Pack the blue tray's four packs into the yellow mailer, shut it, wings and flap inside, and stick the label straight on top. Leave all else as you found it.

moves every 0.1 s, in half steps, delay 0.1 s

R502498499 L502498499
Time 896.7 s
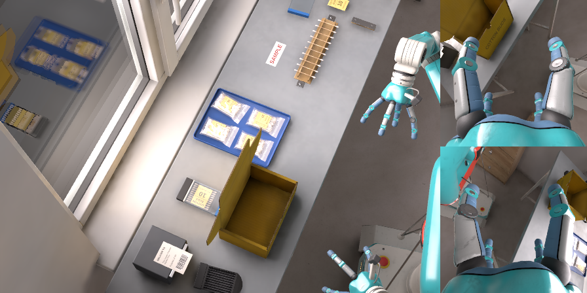C566 R606909443479566427413522545126t500427623i572500623m500572623r428500623e651928516 L571913344463567565572477565126t500573623i573500623m500427623r427500623e610880239

B505500496
B518500485
B533499470
R496500505 L495500503 B543499460
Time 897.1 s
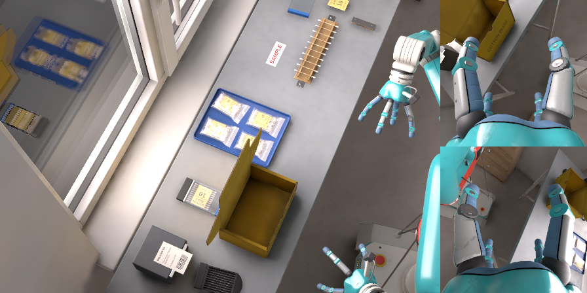C566 R603909446477566428414521547126t500427623i572500623m500572623r428500623e650928517 L566912347464566565574477564126t500573623i573500623m500427623r427500623e605880241

B545498458
B538497466
B525496485
R502496496
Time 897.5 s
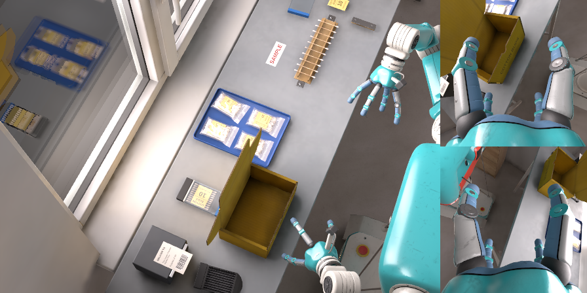C566 R596909458468566432421522558126t500427623i572500623m500572623r428500623e652928522 L546913365473567569581477553126t500573623i573500623m500427623r427500623e572880254

hold
hold
hold
hold
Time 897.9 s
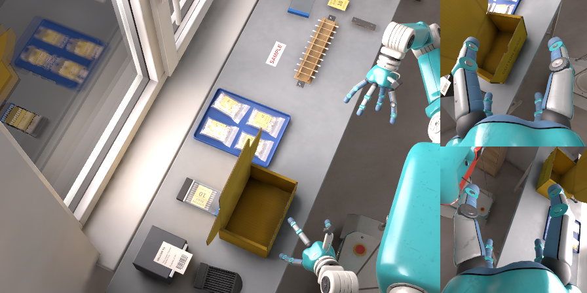C566 R594909457469566431420522556126t500427623i572500623m500572623r428500623e649928523 L545913364472567569580477555126t500573623i573500623m500427623r427500623e570880255

hold
hold
hold
B500500500
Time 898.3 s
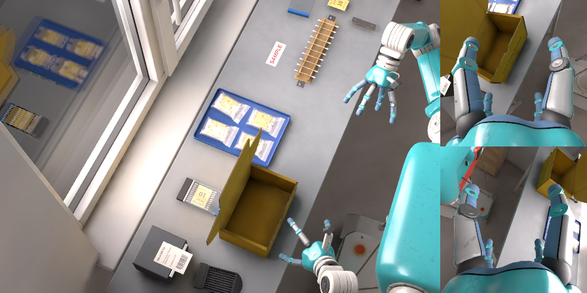C566 R594909457469566431420522556126t500427623i572500623m500572623r428500623e648928523 L545913363472567569580477555126t500573623i573500623m500427623r427500623e570880255

R497496499
R491496501500502504500
R483494504500504507500
R474492505499506510500
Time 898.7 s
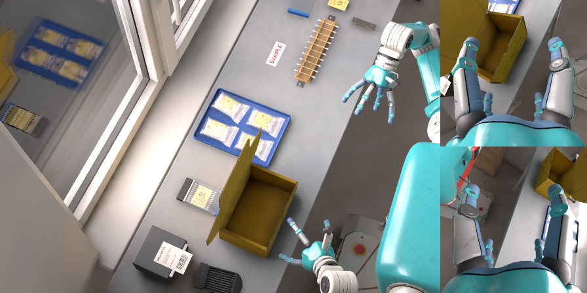C566 R592909457467565431420520557126t500427623i572500623m500572623r428500623e648928523 L545913363472567569580477555126t500573623i573500623m500427623r427500623e570880255

R464490507500508514500
R456488509500510519500
R448486512501512521500e496496500
R441482516501514523500e496494500
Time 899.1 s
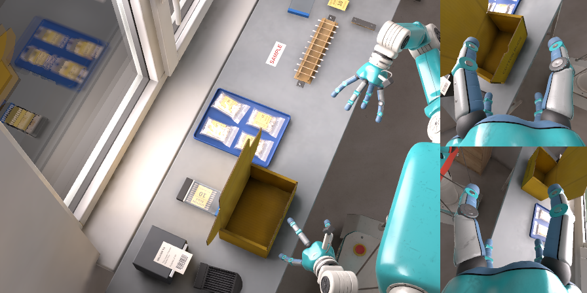C566 R583907459456561434422511562126t500427623i572500623m500572623r428500623e647928523 L546913363472567569580477555126t500573623i573500623m500427623r427500623e570880255

R436478519503514527500e493494500
R431478525506516532500e489494498
R427474530508518535500e490498499
R423472535509518537500e487498499
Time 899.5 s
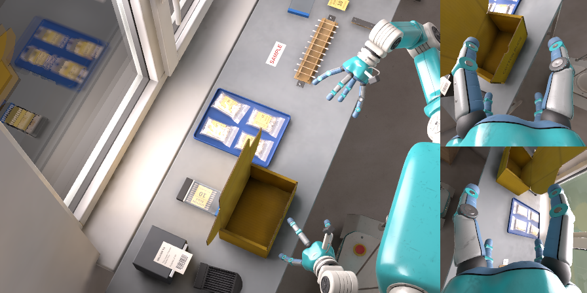C566 R568903465437552442430493571126t500427623i572500623m500572623r428500623e645927523 L546912363472567569580477555126t500573623i573500623m500427623r427500623e570880255

R421468539513520539500e487494499
R421462544518520543500e487492499
R423460547524520544500e488496500
R425456550529520548500e487494499
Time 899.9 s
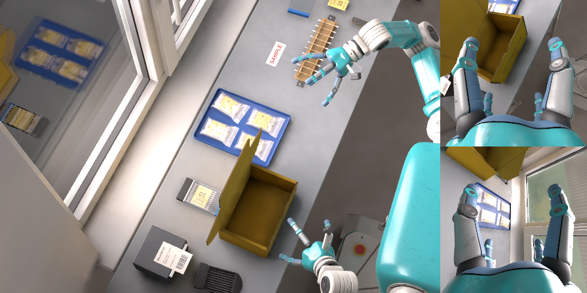C566 R548895476414533461449461577126t500427623i572500623m500572623r428500623e641925523 L546913363472567569580477555126t500573623i573500623m500427623r427500623e570880255

R430452550534520549500e487492499
R437448550539520549500e484492498
R442446547544520550500e484492498
R448446541551520550500e484492498
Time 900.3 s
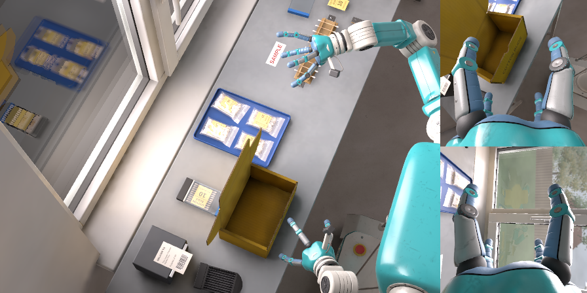C566 R535885486403512478476431568126t500427623i572500623m500572623r428500623e639923522 L545913363472567569580477555126t500573623i573500623m500427623r427500623e570880255

R457446533558518550500e487490499
R465448523562516548500e483490496
R470450512568516547500e481492496
R476456499572514546500e481490496
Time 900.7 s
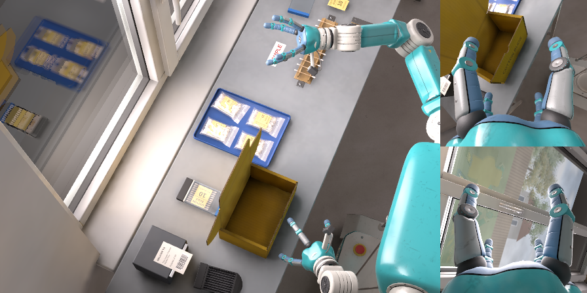C566 R525873493402483490513405530126t500427623i572500623m500572623r428500623e635921522 L545912363472567569580477555126t500573623i573500623m500427623r427500623e570880255

R479468485577510543500e483490496
R484478472583508540500e483490496
R490486454584504539500e486490497
R499490432584498539500
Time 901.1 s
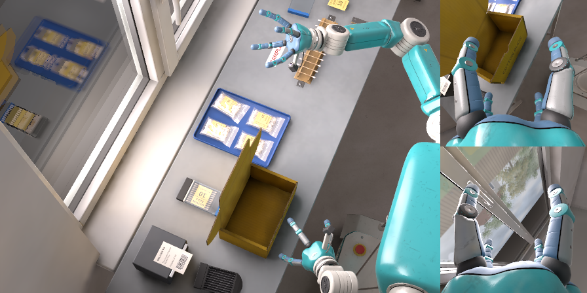C566 R521867489410463479542414471126t500427623i572500623m500572623r428500623e631918521 L546913363472567569580477555126t500573623i573500623m500427623r427500623e570880255

R511490410586490542500
R520500394585482540500e473488491
R524518392586480538500e476486492
R523538399588480534500e472486490
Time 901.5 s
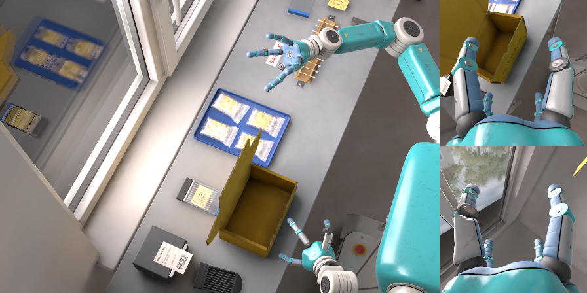C566 R523867468425463446565464434126t500427623i572500623m500572623r428500623e626916520 L545912363472567569580477555126t500573623i573500623m500427623r427500623e570880255

R520556413589480531500e475486490
R514570429588482526500e477486491
R509580444588484522500e476482489
R503584465586486519500e479482490
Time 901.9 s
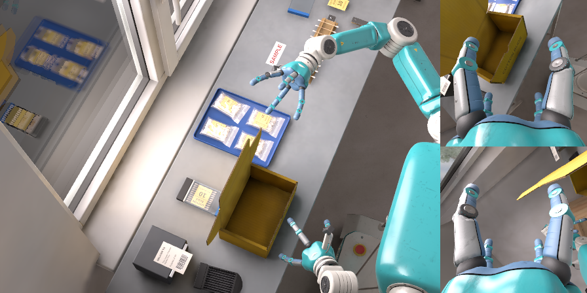C566 R526881449439495421576524440126t500427623i572500623m500572623r428500623e621913518 L545913363472567569580477555126t500573623i573500623m500427623r427500623e570880255

R499586484585488517500e479486490
R494584502582492514500e482484490
R490578518580494510500e481482489
R487568532575496506500e484482489
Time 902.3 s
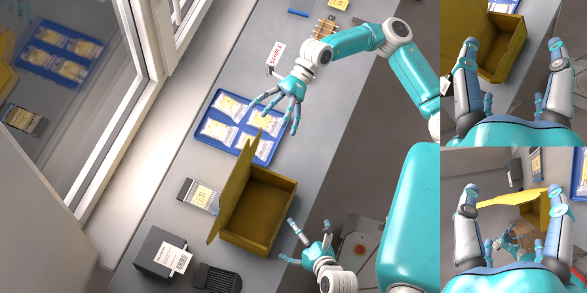C566 R525901447444538427575560473126t500427623i572500623m500572623r428500623e616909515 L545913363472567569580477555126t500573623i573500623m500427623r427500623e570880255

R485560543571498504500e484484489
R486548552569502503500e484486489
R486536556566504503500e486484490
R487524558559504503500e489480490
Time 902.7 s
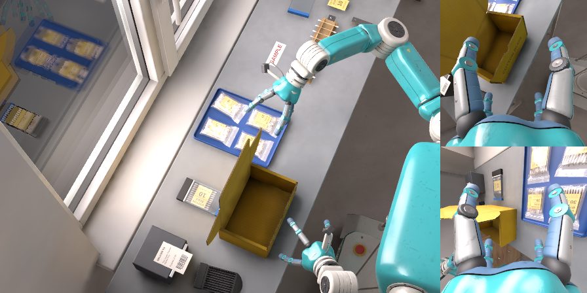C566 R522915457443569456574567509126t500427623i572500623m500572623r428500623e612906513 L545913363472567569580477555126t500573623i573500623m500427623r427500623e570880255

R491514560555506500500e490488492
R493508559549508499500e486488490
R494500554545510500500e489484490
R496494550540510500500e489486490
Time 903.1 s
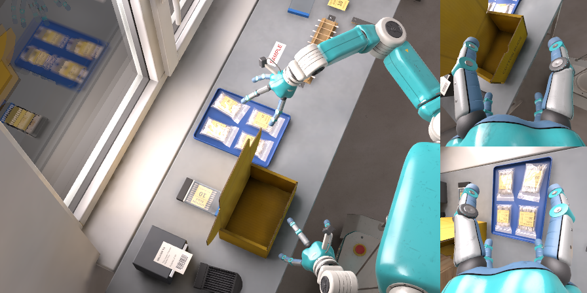C566 R520919471442581490575558530126t500427623i572500623m500572623r428500623e610903511 L545913363472567569580477555126t500573623i573500623m500427623r427500623e570880255

R499490543535508499500e490492492
R500488540531508499500e494494494
R501486535526508500500e494492494
R503486527521508499500e494494494
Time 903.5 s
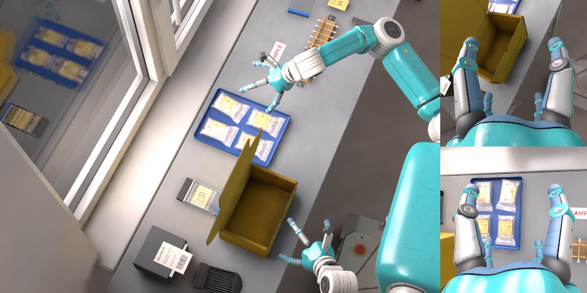C566 R520917481443581514578548539126t500427623i572500623m500572623r428500623e608900509 L545912363472567569580477555126t500573623i573500623m500427623r427500623e570880255

R502490518516506499500
R501490513512504500500
R503494508
hold
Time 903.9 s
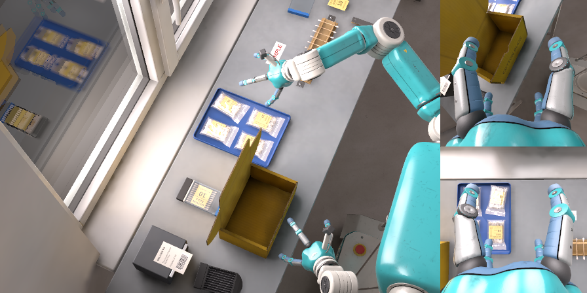C566 R520916486444579525580543541126t500427623i572500623m500572623r428500623e607899509 L545913363472567569580477555126t500573623i573500623m500427623r427500623e570880255

R502496499501500502500
R502496499
R502496499500500500500
Rt500503500i497500500m500497500r503500500
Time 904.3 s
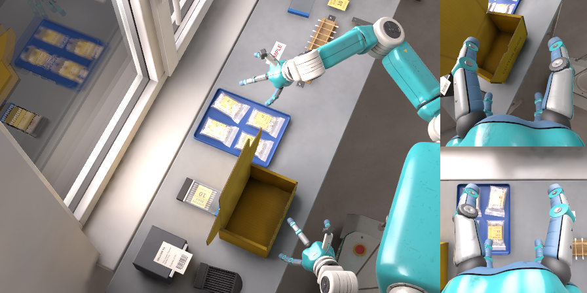C566 R520915486444579526580543541126t500427623i572500623m500572623r428500623e607899509 L545913363472567569580477555126t500573623i573500623m500427623r427500623e570880255

R498504494t500512500i489500500m500489500r511500500
R496512486i488500500m500488500r512500500
R492522477t500510499i489500499m500489499r511500499
R489530469t500507499i491500499m500491499r509500499
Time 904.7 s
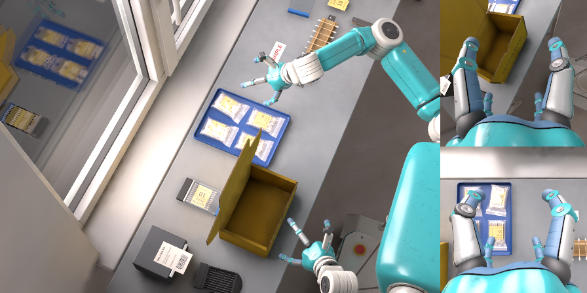C566 R519918484444579525580543541110t500438623i562500624m500562624r438500624e606900508 L545913363472567569580477555126t500573623i573500623m500427623r427500623e570880255

R486540459t500506500i496500500m500496500r504500500
R484546456t500502501i497500501m500497501r503500501
R486544459t500504501i484500500m500484500r516500500
R490542466t500500499i498500500m500498500r502500500
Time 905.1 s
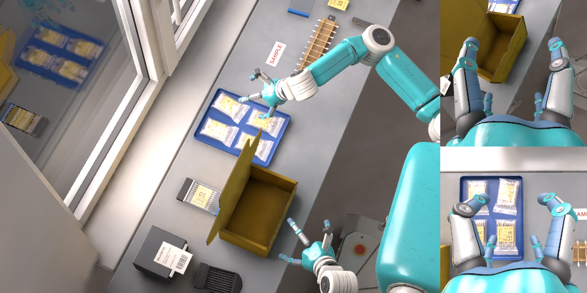C566 R515927475444579526580543541098t500444624i556500624m500556624r444500624e601903505 L545913363472567569580477555126t500573623i573500623m500427623r427500623e570880255

R494542480t500501500
R500542493
R502534499t500501500
R502522499
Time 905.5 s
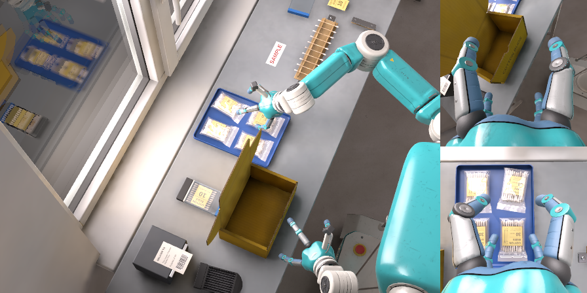C566 R514937472444579526580543541095t500445623i553500623m500553623r447500623e598908504 L545913363472567569580477555126t500573623i573500623m500427623r427500623e570880255

R502510499
hold
hold
hold
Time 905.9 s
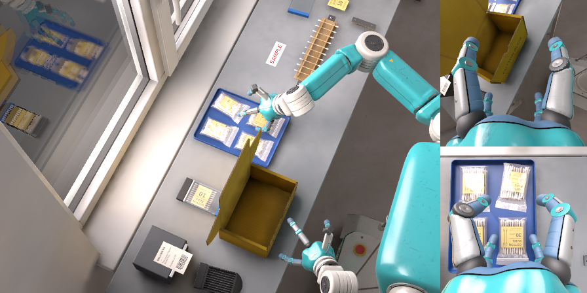C566 R514939472444579526580543541094t500446623i554500623m500554623r446500623e599910504 L545913363472567569580477555126t500573623i573500623m500427623r427500623e570880255

hold
hold
R501494502
hold
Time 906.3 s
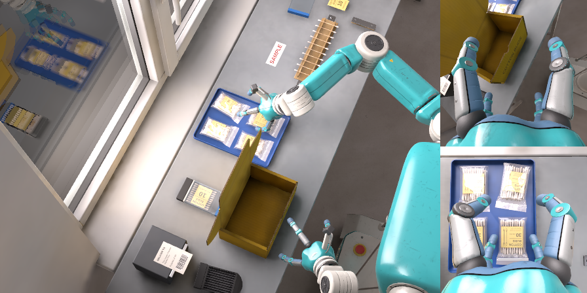C566 R514939472444579526580543541094t500446623i554500623m500554623r446500623e599910504 L545913363472567569580477555126t500573623i573500623m500427623r427500623e570880255

R502494499
hold
hold
hold
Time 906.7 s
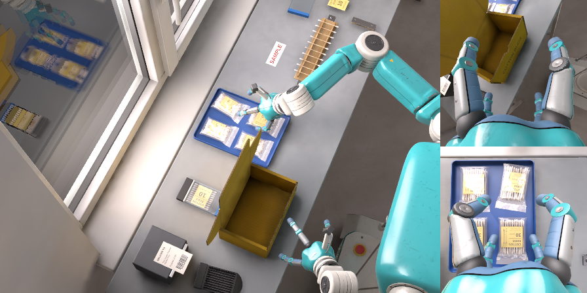C566 R514939472444579526580543541094t500446623i554500623m500554623r446500623e599910504 L545913363472567569580477555126t500573623i573500623m500427623r427500623e570880255

R502500499
R502506499
R502508499
R502508499
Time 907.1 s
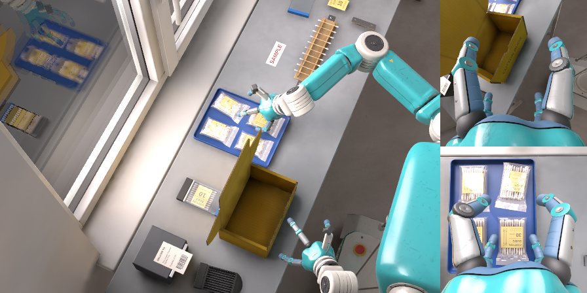C566 R514940472444579526580543541094t500446623i554500623m500554623r446500623e599910504 L545913363472567569580477555126t500573623i573500623m500427623r427500623e570880255

R502508499
R502506499
R501506497
R501506497
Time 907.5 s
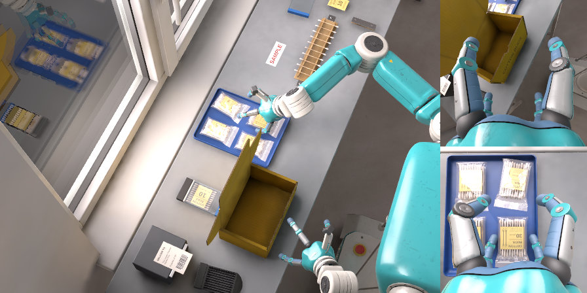C566 R514942471444579525580543541094t500446623i554500623m500554623r446500623e599911504 L545913363472567569580477555126t500573623i573500623m500427623r427500623e570880255

R502508499
R502496499
hold
R500496500
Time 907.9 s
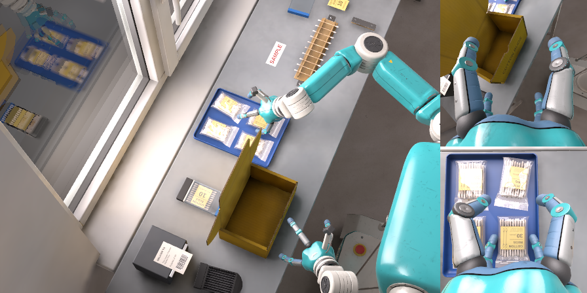C566 R514943471445579525580543541094t500446623i554500623m500554623r446500623e599912504 L545913363472567569580477555126t500573623i573500623m500427623r427500623e570880255

hold
hold
hold
R504498500t500507500i495500500m500494500r505500500
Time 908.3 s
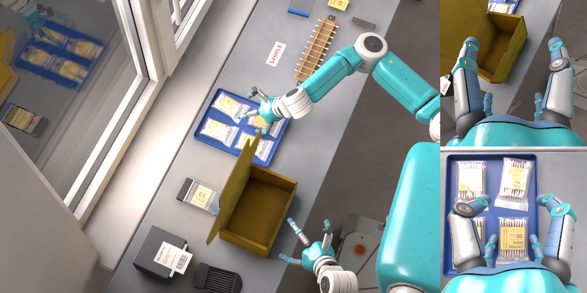C566 R514943471444579525580543541094t500446623i554500623m500554623r446500623e599912504 L545913363472567569580477555126t500573623i573500623m500427623r427500623e570880255

Rt500513500i488500500m500488500r512500500
R503500498
R503500498i488500500m500488500r512500500
R505500497t500503500i488500500m500488500r512500500
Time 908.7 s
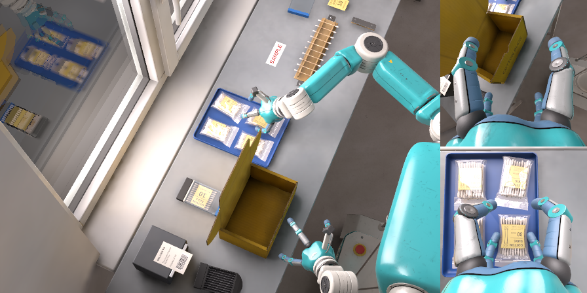C566 R515943471444579526580543541073t500458623i544500623m500544623r455500623e599912504 L545913363472567569580477555126t500573623i573500623m500427623r427500623e570880255

Rt500507500i488500500m500488500r512500500
R504498500t500504500i498500500m500498500r502500500
R504500500t500505500i495500499m500495499r505500499
R506500498t500503500i496500500m500496500r504500500
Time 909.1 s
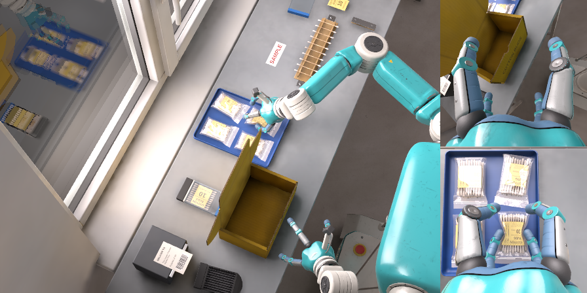C566 R515944471444579526580543541059t500463623i535500623m500536624r464500624e599912504 L545913363472567569580477555126t500573623i573500623m500427623r427500623e570880255

Rt500505500m500494500r506500500
R503500498t500505500i497500500
R503500498t500503499i497500499m500496499r504500499
R505500497t500504499i493500498m500493498r507500498
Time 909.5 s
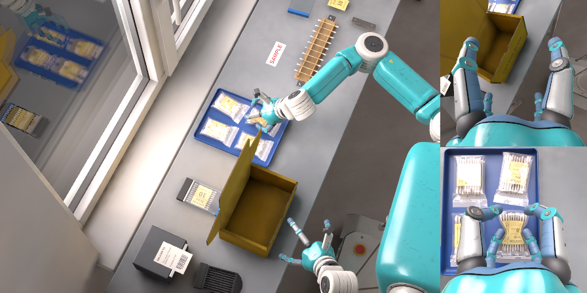C566 R516944470444579526580543541050t500468623i531500623m500532624r468500624e599912505 L545913363472567569580477555126t500573623i573500623m500427623r427500623e570880255

Rt500502500i497500500m500496499r504500499
R504500500t500503500i496500499m500495499r505500499
R504500500t500500501i504500501m500502501r499500501
R504500500r498500501
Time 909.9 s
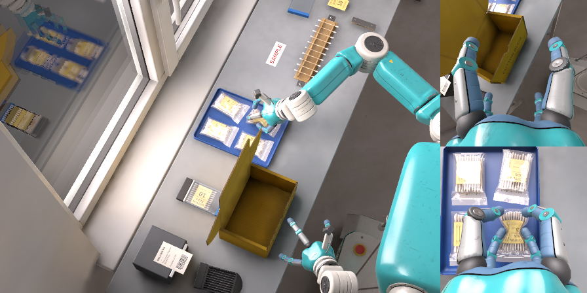C566 R517945470444579526580543541043t500471623i526500622m500528623r472500623e599913505 L545913363472567569580477555126t500573623i573500623m500427623r427500623e570880255

R503496498i504500501r497500501
R507480496t500499500m500502500
R512460492500496500500
R530444481501484502500
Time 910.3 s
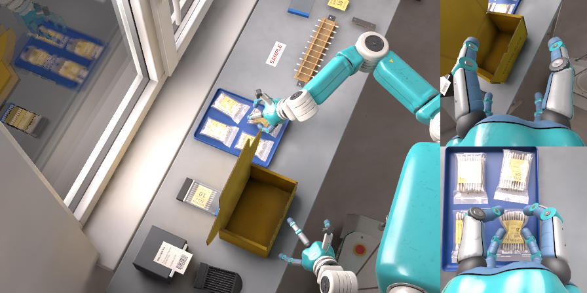C566 R518943470444579525580543541047t500470623i530500623m500531623r469500624e600912505 L545913363472567569580477555126t500573623i573500623m500427623r427500623e570880255

R549436466500472500500
R564436447500460500500
R569440430500450500500m500499500
R560444416500444500500r501500499
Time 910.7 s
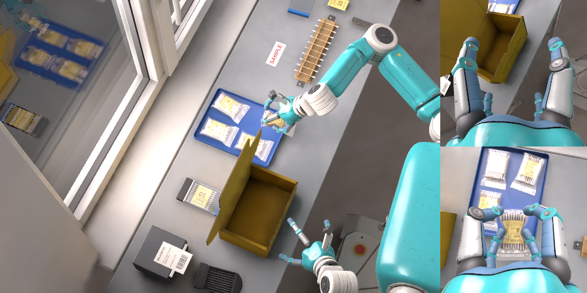C566 R530928458439579508564544563048t500470623i530500623m500532623r469500624e606905509 L545913363472567569580477555126t500573623i573500623m500427623r427500623e570880255

R549448409499442498500m500498500
R529454405499442498500
R513458401500442500500
R494462394500442500500r501500500
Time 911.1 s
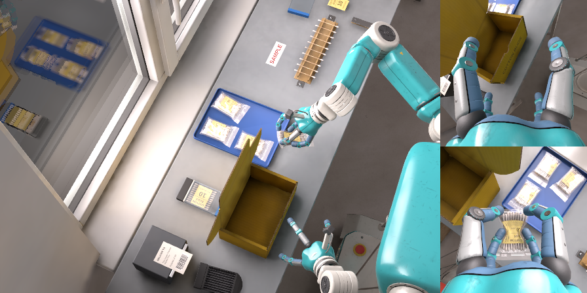C566 R537919439440579485536543582047t500470623i530500623m500531623r469500623e604902507 L546913363472567569580477555126t500573623i573500623m500427623r427500623e570880255

R480466391497442499500
R464474392497444499500
R452480395500448500500m500498499
R443488396500450500500
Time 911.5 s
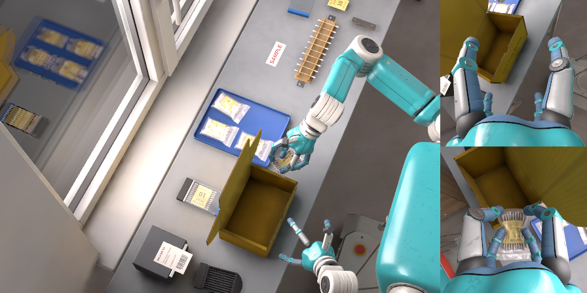C566 R531913415453579461499544590047t500470623i530500623m500530623r469500623e591902495 L546913363472567569580477555126t500573623i573500623m500427623r427500623e570880255

R439496401498454501500r501500500
R438506411498458501500m500499500
R443512422499464503500
R457512444499472503500
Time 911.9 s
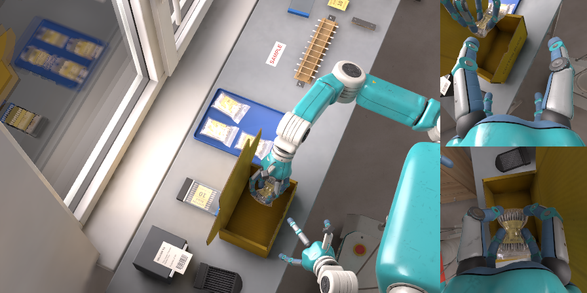C566 R516914392470579446467544583046t500470623i530500623m500530623r470500623e576903470 L545913363472567569580477555126t500573623i573500623m500427623r427500623e570880255

R474508467499480503500r502500500
R486502483
R497498495500498500500m500499500
Rm500500501r501500500
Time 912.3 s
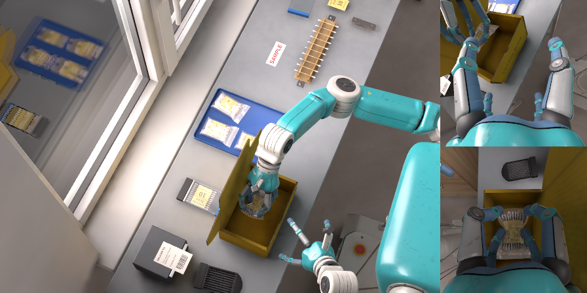C566 R513916388474579444459544580046t500470623i530500623m500530623r470500623e575903463 L545913363472567569580477555126t500573623i573500623m500427623r427500623e570880255

Rm500501500
R500500500m500500499
R500516500m500500499
R499536498m500499500
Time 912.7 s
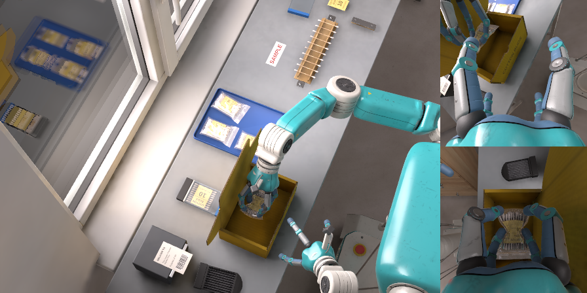C566 R512917388475579444459544580047t500470623i530500623m500530623r470500623e574903463 L545913363472567569580477555126t500573623i573500623m500427623r427500623e570880255

R497562499500498500500
R500584500
R500592500r500500499
R500584500
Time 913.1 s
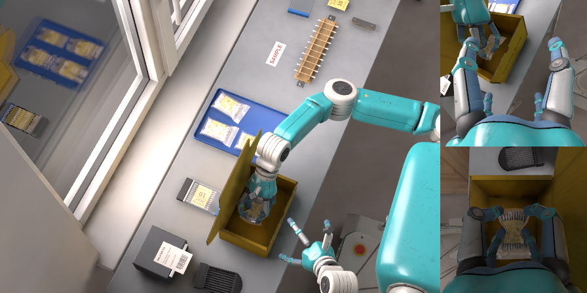C566 R512932388475579444458544580047t500470623i530500623m500531623r470500623e574911465 L545913363472567569580477555126t500573623i573500623m500427623r427500623e570880255

R502564499
R504542500t500497500i503500500m500502499r497500500
R502518499r496500500
R501502497t500496500i504500500m500504500r495500501
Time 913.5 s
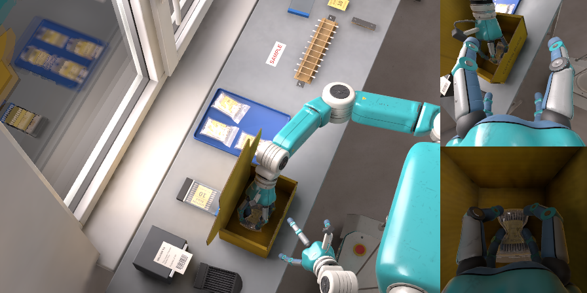C566 R512945388475579444458544580049t500468623i531500623m500531623r469500623e575920468 L545913363472567569580477555126t500573623i573500623m500427623r427500623e570880255

R500496496t500496500i504500500m500506500r493500500
R500494496t500496500i504500500m500507500
R500492496t500495500i505500500m500508500r495500500
R500492496i504500500m500504500
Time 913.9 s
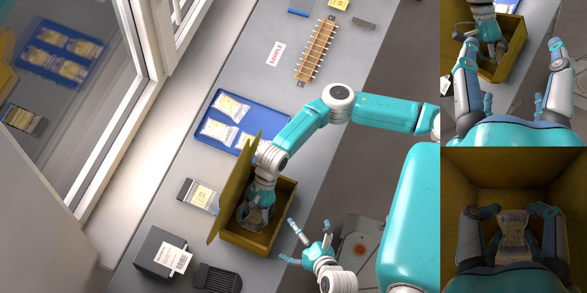C566 R512945387475579444458544580059t500464623i535500623m500537623r463500623e575920467 L545913363472567569580477555126t500573623i573500623m500427623r427500623e570880255

Rt500495500i506500500m500504500r496500500
R501494497
R500492496t500494500i507500500m500505500r494500500
R500490496t500496500i504500500r496500500
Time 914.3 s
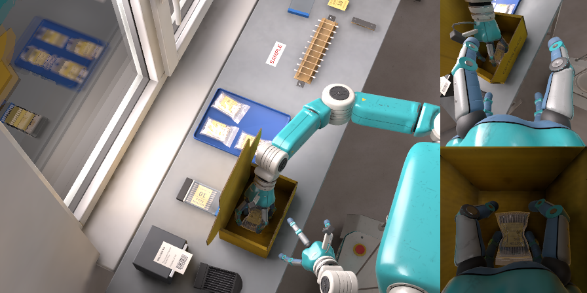C566 R511944386475579444458544580069t500459623i541500623m500541623r459500623e575920466 L545913363472567569580477555126t500573623i573500623m500427623r427500623e570880255

R501476497t500493500i508500500m500508500r493500500
R501456497i506500500
R501432497
R503414501500502500500t500497500i503500500m500503500r496500500
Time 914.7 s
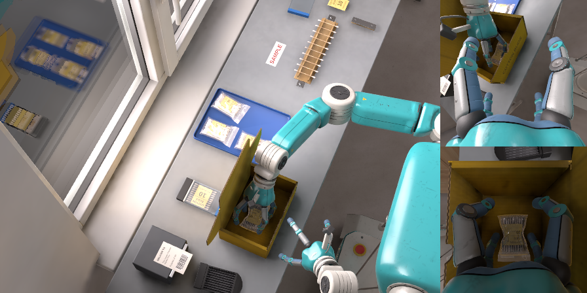C566 R511935386475579444458544580083t500452623i548500623m500549623r452500623e574914464 L545913363472567569580477555126t500573623i573500623m500427623r427500623e570880255

R516410518500504500500t500494500i506500500m500506500r494500500
R532410539501508502500
R545416559501512502500r496500500
R551420572500512500500
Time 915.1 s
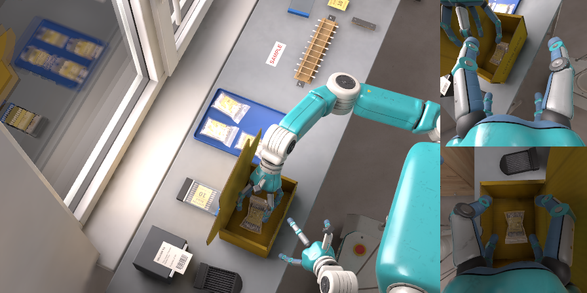C566 R515919391472579445462543582093t500447623i553500623m500553623r447500623e575906468 L545913363472567569580477555126t500573623i573500623m500427623r427500623e570880255

R551428584500514500500
R549436592500518500500
R545446600500522500500
R539454606500526500500
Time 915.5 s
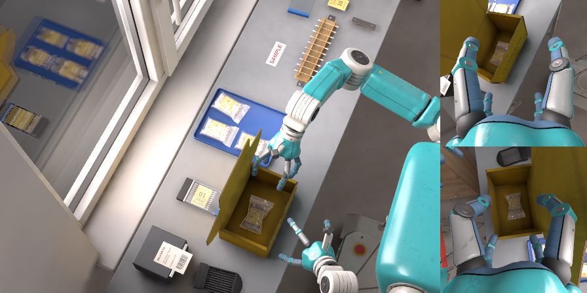C566 R526904410465578448472544585095t500446623i554500623m500554623r446500623e583899483 L545913363472567569580477555126t500573623i573500623m500427623r427500623e570880255

R530468609500530500500
R517480612500536500500
R502494615500542500500
R488508615501548502500
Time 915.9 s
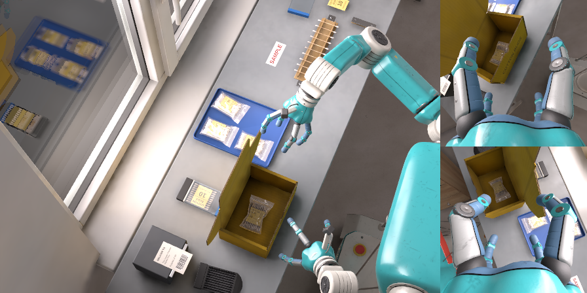C566 R531898435453578458494544589095t500446623i554500623m500554623r446500623e596897499 L545913363472567569580477555126t500573623i573500623m500427623r427500623e570880255

R470522609501552502500
R457532599500556500500
R444542591500558500500
R436548582501558502500
